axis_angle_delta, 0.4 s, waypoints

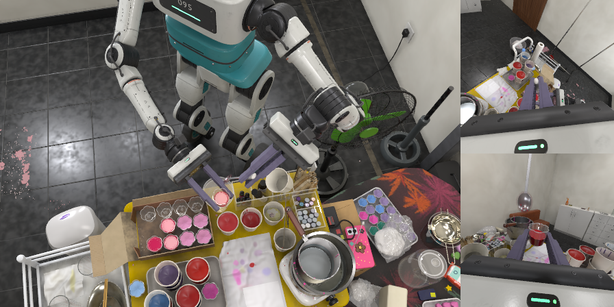R 489 354 241, 22 97 -14, 98 -22 0, 43. L 474 418 459, 70 -34 -63, -1 -89 46, 8. Camera 791 590 1347, -36 -25 -90, -56 83 0

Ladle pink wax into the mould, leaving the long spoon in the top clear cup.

right position: 5.4 -4.9 -0.2; rotation: -0.02 0.01 -1.00 1.9; gripper: 4.2
left position: -0.6 -5.2 -7.2; rotation: 0.50 0.63 0.59 9.4; gripper: 0.5
